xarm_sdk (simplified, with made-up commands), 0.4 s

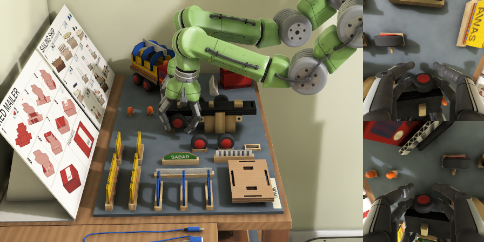R 617 -66 56, 16 9 -98, -99 0 -16, 35, tips 18 -26 146, 18 25 146, -18 28 147, -18 -28 147. L 619 58 54, 16 -9 -98, 99 -1 16, 35, tips 18 26 147, 18 -26 147, -18 -28 147, -18 28 147. Base. Camera 578 1554 833, 2 -89 -46, -100 -1 -3
right.set_servo_cartesian([617.2, -66.4, 56.2, -170.7, 5.2, -89.3])
right.set_gripper_position(237)
right.move_thumb(18.4, -25.8, 146.2)
right.move_index(18.4, 25.4, 146.2)
right.move_middle(-18.4, 27.8, 146.8)
right.move_ring(-18.4, -28.1, 146.9)
left.set_servo_cartesian([618.5, 57.8, 54.2, 170.7, 4.8, 88.8])
left.set_gripper_position(239)
left.move_thumb(18.4, 25.8, 146.6)
left.move_index(18.4, -25.6, 146.8)
left.move_middle(-18.4, -27.7, 146.7)
left.move_ring(-18.4, 28.0, 146.8)
base.move(0.0, 0.0, 0.0)

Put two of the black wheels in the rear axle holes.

right.set_servo_cartesian([617.3, -66.7, 55.3, -170.8, 5.2, -89.3])
right.set_gripper_position(335)
right.move_thumb(18.4, -34.8, 146.2)
right.move_index(18.4, 34.4, 146.2)
right.move_middle(-18.4, 14.3, 141.3)
right.move_ring(-18.4, -13.0, 140.7)
left.set_servo_cartesian([618.3, 58.0, 53.1, 170.7, 4.7, 88.8])
left.set_gripper_position(327)
left.move_thumb(18.4, 34.3, 146.6)
left.move_index(18.4, -34.1, 146.8)
left.move_middle(-18.4, -14.7, 142.2)
left.move_ring(-18.4, 14.9, 142.3)
base.move(-0.1, 0.1, 0.0)
